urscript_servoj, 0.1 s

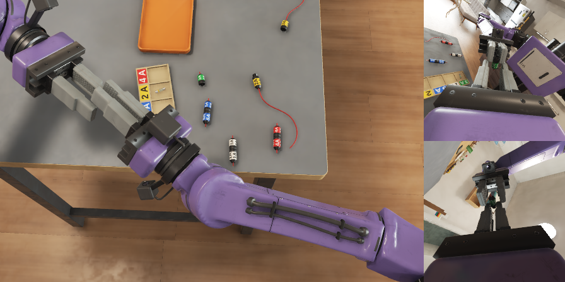R joints 64 63 107 134 -39 32 -58, 512 -54 184, 73 66 20, -67 62 42, 11. L joints 97 7 67 40 61 -132 153, 513 -35 158, -71 -69 -11, -67 62 41, 27. Torso joints 577. Camera 200 -170 769, 36 -4 -93, -11 -99 0
servoj([1.1126, 1.1036, 1.8676, 2.3446, -0.6892, 0.5639, -1.0175]) # right
rq_move(224) # right
servoj([1.6989, 0.1174, 1.1772, 0.6987, 1.0604, -2.3006, 2.6666]) # left
rq_move(182) # left
set_torso([0.577])

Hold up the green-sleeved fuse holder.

servoj([1.1133, 1.1031, 1.8670, 2.3441, -0.6874, 0.5641, -1.0182]) # right
rq_move(254) # right
servoj([1.6974, 0.1157, 1.1781, 0.6948, 1.0617, -2.3036, 2.6691]) # left
rq_move(255) # left
